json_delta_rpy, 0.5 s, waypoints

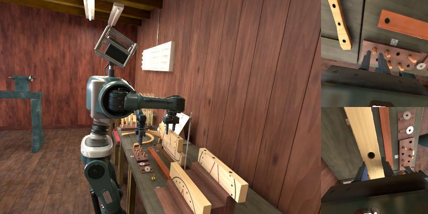R 464 57 227, -1 1 -100, -100 -1 1, 38. L 292 238 79, 0 0 -100, 1 -100 0, 22. Base. Camera -55 -1059 653, 35 92 -19, 94 -34 8

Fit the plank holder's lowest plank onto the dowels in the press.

{"right": {"position": {"x": 44.8, "y": 9.5, "z": -7.3}, "rotation": {"roll": 0.0, "pitch": -0.1, "yaw": 0.0}, "grip": 0.00}, "left": {"position": {"x": -0.1, "y": -0.1, "z": 0.1}}}
